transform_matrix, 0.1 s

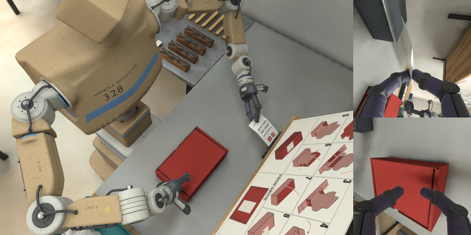R 449 -118 140, 5 59 -81, -3 -81 -59, 25, tips 0 -21 146, 0 21 146. L 510 254 144, 73 -66 -20, 26 0 97, 0, tips 0 6 145, 0 -5 145. Base. Camera 584 -316 1070, -30 37 -88, 78 63 -1
right matrix: 0.998 -0.034 0.052 0.449 -0.058 -0.807 0.588 -0.118 0.022 -0.590 -0.807 0.140; gripper: 0.025; thumb: 0.000 -0.021 0.146; index: 0.000 0.021 0.146
left matrix: 0.635 0.262 0.727 0.510 0.753 0.000 -0.658 0.254 -0.172 0.965 -0.197 0.144; gripper: 0.000; thumb: 0.000 0.006 0.145; index: 0.000 -0.005 0.145
base: 0.000 0.000 0.000

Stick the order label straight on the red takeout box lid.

right matrix: 0.998 -0.034 0.053 0.449 -0.059 -0.807 0.588 -0.118 0.022 -0.590 -0.807 0.141; gripper: 0.026; thumb: 0.000 -0.021 0.145
left matrix: 0.640 0.312 0.702 0.484 0.740 -0.004 -0.673 0.207 -0.207 0.950 -0.233 0.157; thumb: 0.000 -0.015 0.132; index: 0.000 0.027 0.123
